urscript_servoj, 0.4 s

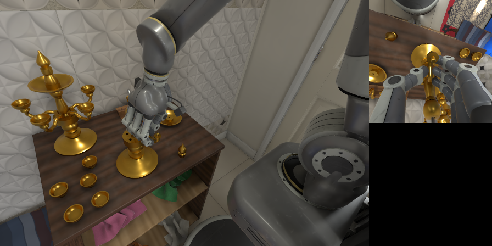R joints -15 8 14 128 -8 42 -90, 433 224 192, 9 13 -99, -27 96 10, 6, tips 0 -16 175, 30 13 178, 0 13 178, -30 14 178. Torso joints 735. Base. Camera 57 399 571, 59 -50 -63, -59 -80 8
servoj([-0.2599, 0.1410, 0.2494, 2.2311, -0.1313, 0.7320, -1.5666])
rq_move(244)
set_thumb([0.000, -0.016, 0.175])
set_index([0.030, 0.013, 0.178])
set_middle([0.000, 0.013, 0.178])
set_ring([-0.030, 0.014, 0.178])
set_torso([0.735])
set_base([0.000, 0.000, 0.0000])

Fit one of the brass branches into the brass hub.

servoj([-0.2623, 0.1660, 0.2486, 2.2416, -0.1267, 0.6898, -1.5512])
rq_move(255)
set_thumb([0.000, 0.001, 0.167])
set_index([0.030, 0.003, 0.175])
set_middle([0.000, 0.005, 0.174])
set_ring([-0.030, 0.004, 0.174])
set_base([0.000, 0.000, -0.0003])
